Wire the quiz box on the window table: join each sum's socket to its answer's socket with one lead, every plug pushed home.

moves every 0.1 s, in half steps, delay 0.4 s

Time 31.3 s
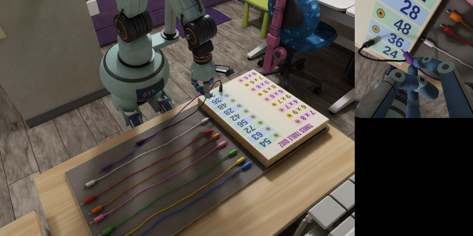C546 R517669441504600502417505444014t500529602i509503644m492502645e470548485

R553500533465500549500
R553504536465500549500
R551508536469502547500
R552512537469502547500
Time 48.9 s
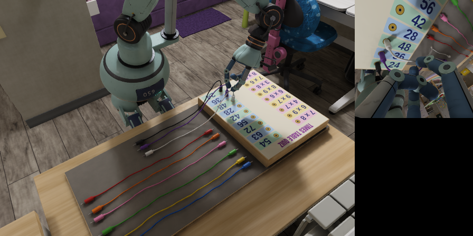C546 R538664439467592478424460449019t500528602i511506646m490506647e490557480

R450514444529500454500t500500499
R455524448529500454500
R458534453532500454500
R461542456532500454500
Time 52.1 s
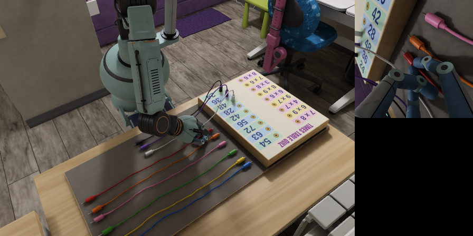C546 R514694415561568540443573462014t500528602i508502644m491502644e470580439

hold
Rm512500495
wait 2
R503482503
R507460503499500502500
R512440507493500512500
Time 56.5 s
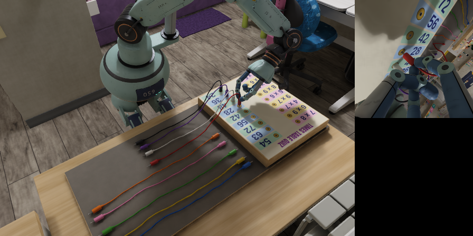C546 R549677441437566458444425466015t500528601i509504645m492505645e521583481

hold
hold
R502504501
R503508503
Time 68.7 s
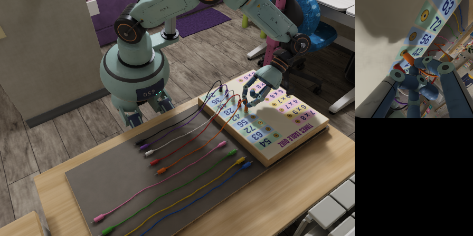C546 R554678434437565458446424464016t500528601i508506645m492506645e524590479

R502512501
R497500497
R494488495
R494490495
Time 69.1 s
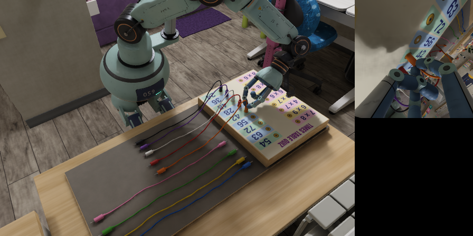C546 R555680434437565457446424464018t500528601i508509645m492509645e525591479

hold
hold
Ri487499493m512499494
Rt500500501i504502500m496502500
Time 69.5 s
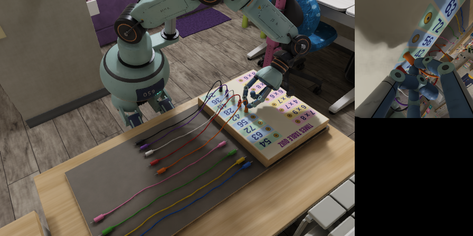C546 R554679434437565458446424464014t500528601i508503645m492503645e524590479

Ri507504499m493504499
Ri509506499m491506499
Ri506504501m495504501
Ri499501502m501500502
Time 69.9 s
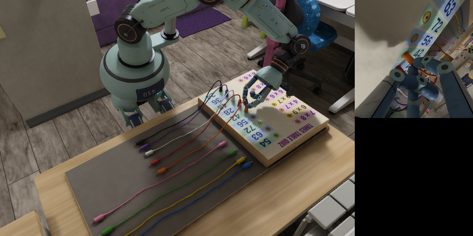C546 R554679433437566458446424463015t500528602i508503644m491503645e524590479

Rt500500499i495499502m504499502
Ri495498502m505498502
Rt500500499
hold
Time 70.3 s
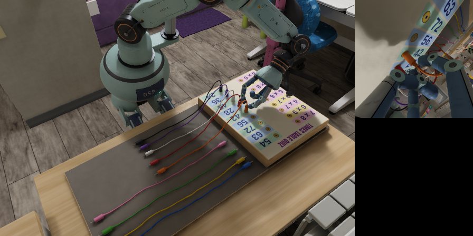C546 R554679434437566458446424464026t500528602i516508645m485508645e524590479

Rt500500501
Ri499500500
hold
hold
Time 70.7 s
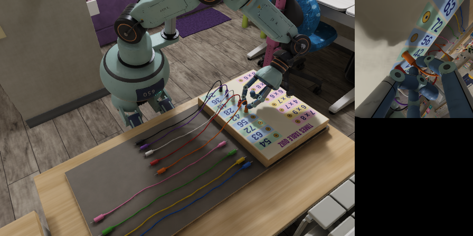C546 R554679434437566458446424464019t500528602i511506647m489506647e524590479

R509480508
R518460512501500498500
R508440499508500491500t500500499
R490432481512500482500
R471446463521500468500t500500499
R458470453528500459500
R453482447531502456500t500500501
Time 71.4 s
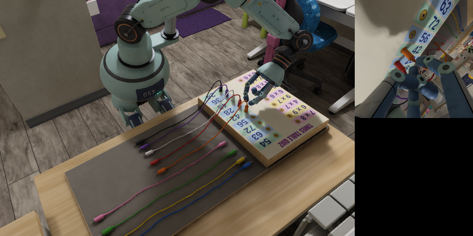C546 R557673435438567458445426463019t500528602i510506647m489505647e522586480

R452490445532502454500
R452494445531500453500
R452496445531500453500
R452500445531500453500
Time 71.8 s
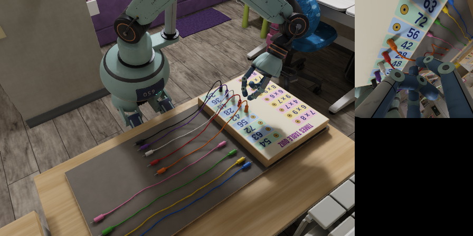C546 R550664427458586472429449452019t500528601i510506647m490506647e504569475

R450508444531500453500
R450516447532500454500t500500499
R454524449532500454500
R458534450532500451500
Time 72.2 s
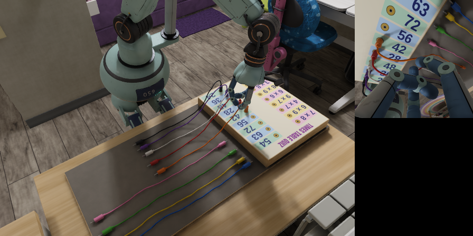C546 R541663416491599494417489445019t500528602i510506647m490506647e487561469

R463542457531500453500
R466550462531500453500
R471556469529500454500t500500501
R476564475525500463500
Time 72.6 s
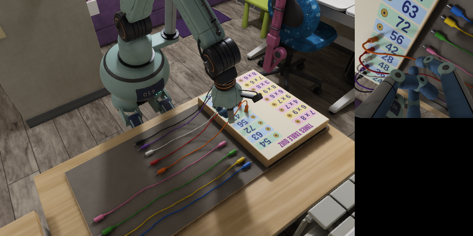C546 R531667406525595518421531447019t500528601i510506647m490506647e479565458

R484566482516500474500
R490552490509500486500
R494536495
R497520497t500500499
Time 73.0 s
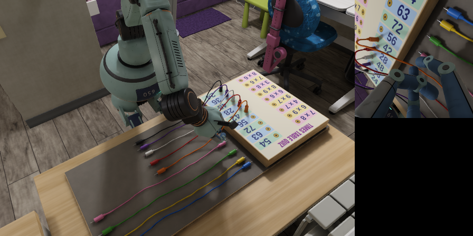C546 R525678398555575537437566458019t500528602i510506647m490506647e474580440

hold
Rt500500499
hold
R500502503t500500501
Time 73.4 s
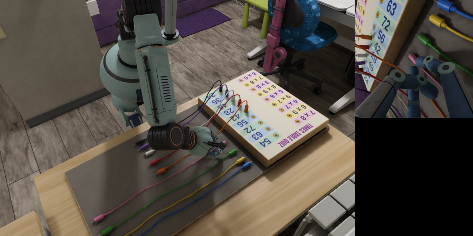C546 R523688396561568541444574462019t500528602i510506647m490506647e473588434

R505512517499502502500
R507520529
R507520523
R501516508
R499516502
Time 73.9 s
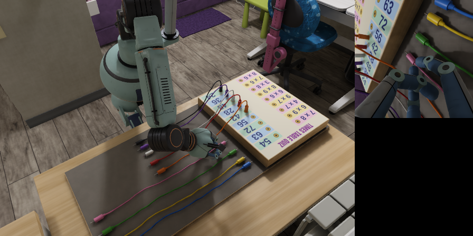C546 R523689396561568541443573462019t500528602i510506647m490506647e473588434

R500514500t500500499
R502510501m501501500
Ri500503501m501504500
Ri501506502m502507501
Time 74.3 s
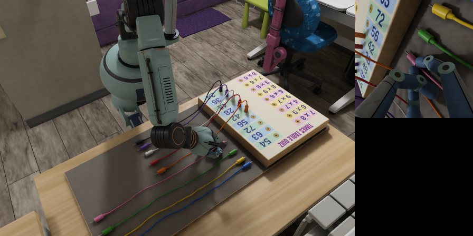C546 R524693400561569540443573462019t500528602i510506647m490505647e474588434

Ri501509503m502510501
Rt500500501i490500496m511502496
Ri484494489m517495489
Rm516495490
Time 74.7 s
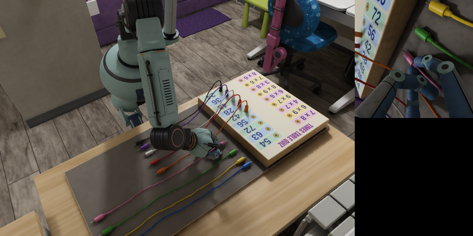C546 R524694400561569540443573462017t500528601i510503646m489503646e474589434

Ri487497491m513497492
Ri487500494m513500494
Rt500500499
Rm512500494
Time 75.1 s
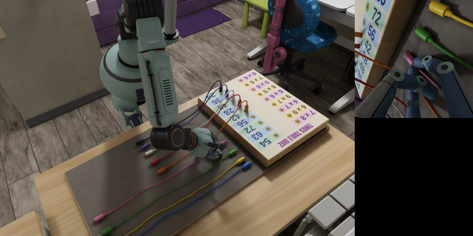C546 R524694400561569540443573462014t500528602i508502644m492502644e474589434

hold
hold
hold
R503478503
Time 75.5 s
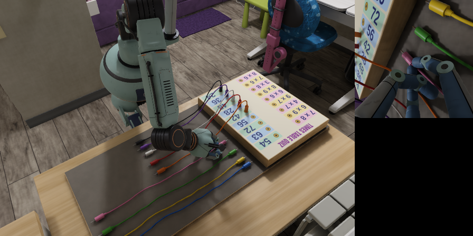C546 R524694400561569540443573462014t500528602i508501644m492501644e474589434

R507454503499500502500
R514434509489500514500
R518428512480500530500
R523434519474500541500
R529442521471500546500
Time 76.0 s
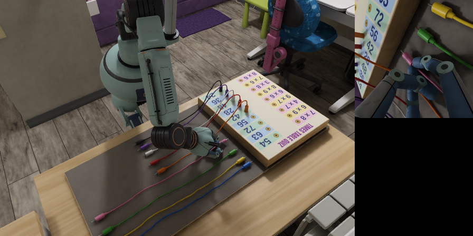C546 R525689401560569540442572462014t500528601i508502644m492502644e474586436

R535450523468500549500
R541456528468500549500
R547466531469498547500
R550474533468498549500
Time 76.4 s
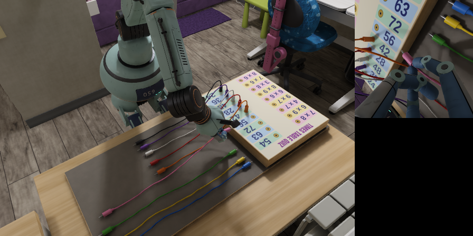C546 R529676404538589525426546451014t500528601i508502644m492502644e478569452

R553484536468500549500
R552490537467500548500
R552498537467500548500
R554502539468500549500
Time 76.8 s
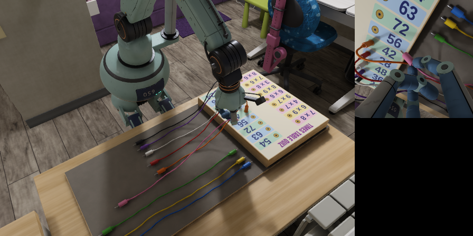C546 R538669410503600502417504445014t500528601i508502644m492502644e486563465

R554506539467500550500
R554508539467500550500
R552514537471500546500
R549518535474500541500
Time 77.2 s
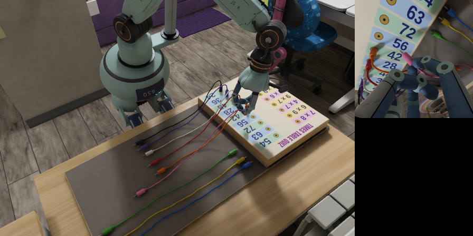C546 R548667417469593479423462449014t500528601i508502644m492502644e502570470

R529524524484500526500
R513528513493500512500
R500518503
hold
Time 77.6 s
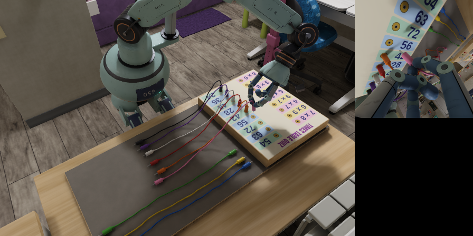C546 R560669425439568459443427462014t500528601i508502644m492502644e522588476

hold
hold
R498510499497500503500
R496520499495500506500
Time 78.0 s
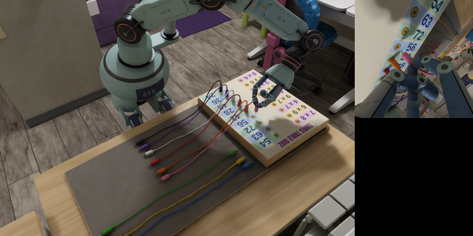C546 R561672426438566458445425464014t500528601i508502644m492502644e525593477

R491522498
R488518498
R493512499
R500510500
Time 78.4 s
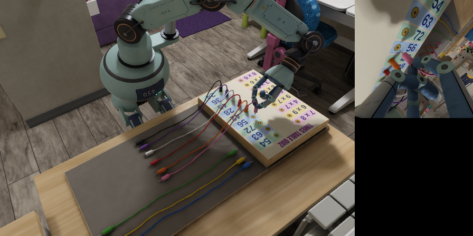C546 R560674426436564457447423465014t500528601i508502644m492502644e526595476

hold
R500504500
hold
hold
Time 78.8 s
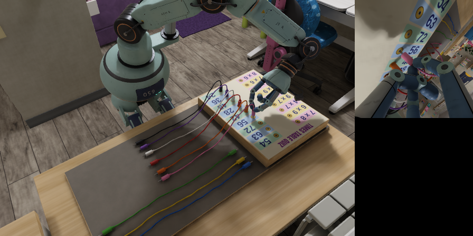C546 R559677426436563456447422465014t500528601i507503644m491503644e526596476

R503510503
R506516502
R506520502
R505520504
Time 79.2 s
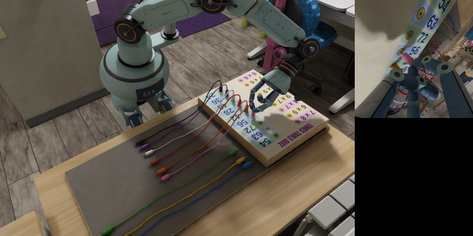C546 R559677426436563456447422465014t500528601i507503644m491503644e526596476

R503522503
R503520503
R502514501
R502512501t500500501
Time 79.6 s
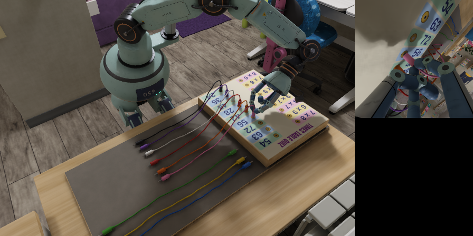C546 R560679426436563456447422466017t500528601i507507645m491507645e528598476

R498500499i487492492
R494488495m512491492
R494490495m512493492
Rt500500499i488498494m512498494
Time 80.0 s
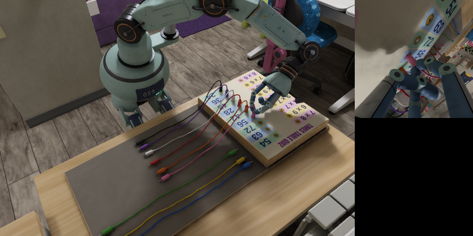C546 R560680427436563456448422466018t500528602i508508645m491509645e528599476

Ri489501495m512501495
hold
Ri506503502m496502500
Ri510505502m493503499
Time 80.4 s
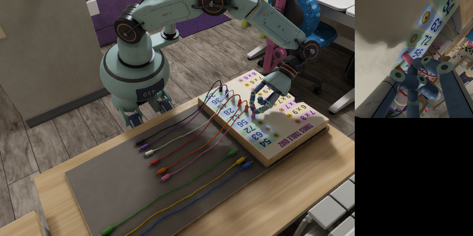C546 R559679426436563457447422465014t500528602i507502644m491502644e527598476

Rt500500501i513506502m490504499
Ri506503501m496502500
Ri498500500m502501502
Ri493498500m506499502
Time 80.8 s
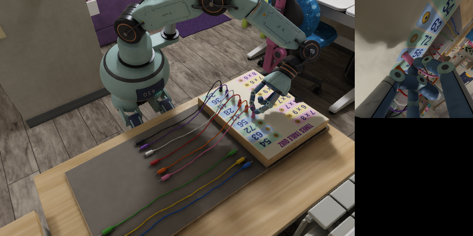C546 R559679426436563457447422465022t500528601i513506646m487505643e527597476

Rm505499502
Ri496499500
Rm502500501
hold
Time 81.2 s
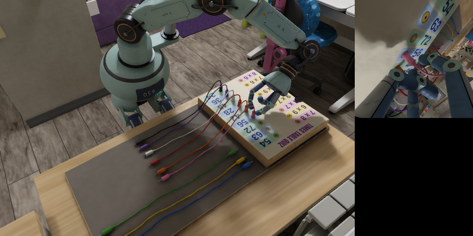C546 R559679426436563457447422465024t500528602i515507646m486506645e527597476

hold
hold
Rt500500499
R502496501
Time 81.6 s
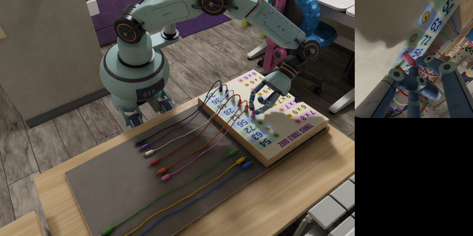C546 R559679426436563457447422465019t500528602i511506646m489506646e527597476

R511480506m501500500
R518462510501500498500t500500501
R508442499506502492500
R492432481512500482500
R472446462521500468500
R459468452530500457500
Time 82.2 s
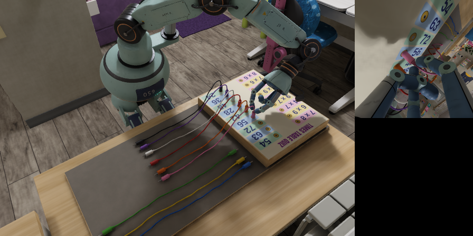C546 R561676427436563457447423465019t500528601i511506646m490506646e527596477

R456482443533500452500
R456490443531500453500t500500499
R453494444532502451500t500500498
R453496444533500452500t500500499
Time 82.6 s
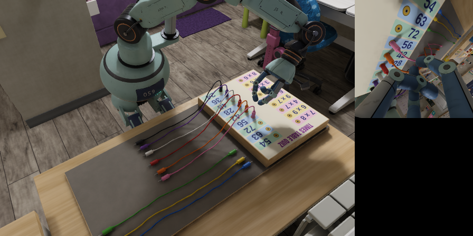C546 R558665422449578465435438457019t500528603i511506646m490506646e514580473

R453500441532500451500
R454506442531500453500t500500501
R453514444531500453500t500500501
R458522447532500454500
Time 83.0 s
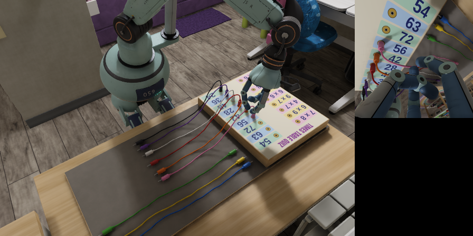C546 R549663410480597487419477446019t500528601i511506646m490506646e496568466

R459532452533500452500
R463542454532500451500
R468550461531500453500
R472558467529500454500t500500499
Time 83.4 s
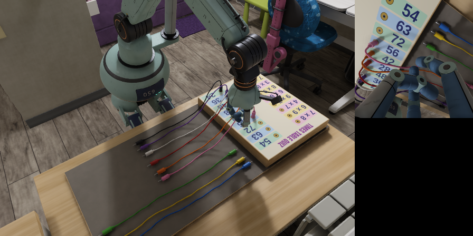C546 R540665399516598511418519446019t500528602i511506646m490506646e485569456

R479564475523500462500
R484566482517500473500
R489554488
R494536492504502495500
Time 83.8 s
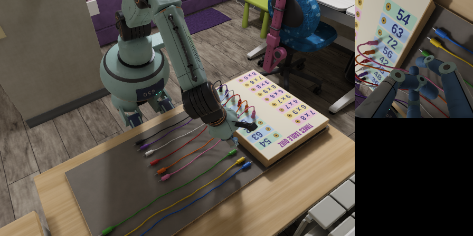C546 R533674390548582532432558455019t500528602i511506646m490506646e478583439

R497520497t500500501
R498506499500500500500
R500500500
hold
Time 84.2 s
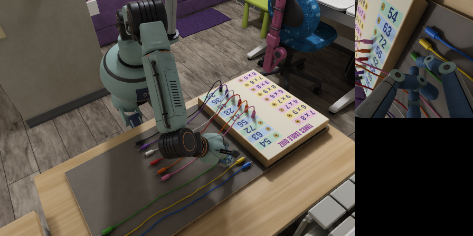C546 R531686386561569540443573462019t500528601i511506646m490506646e475596431

R502502504
R508512519t500500499
R512524533
R507522523
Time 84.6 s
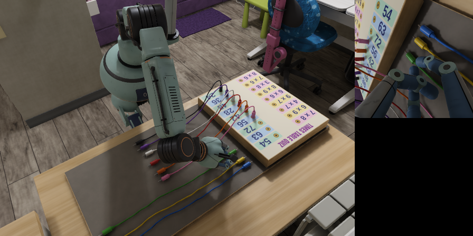C546 R530688386561568541443573462019t500528602i511506646m490506646e475596430

R504518508
R500516500
R500514500t500500501i499499501m499500500
hold
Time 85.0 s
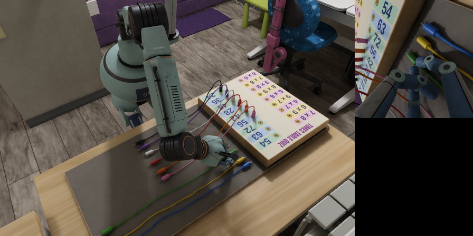C546 R532691391561568541443573462019t500528601i511506646m490506646e477595431

Ri499503502m499504501
Ri499506502m499507502
Ri500509503m500509503
Rt500500499i489501495m510501497
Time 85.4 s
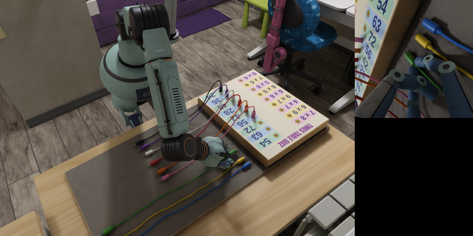C546 R532693391561568540443573462017t500528602i510503646m490503646e477597431

Ri484495490m517494489
Ri485495490
Ri487497492m514497491
Ri488500494m513499493
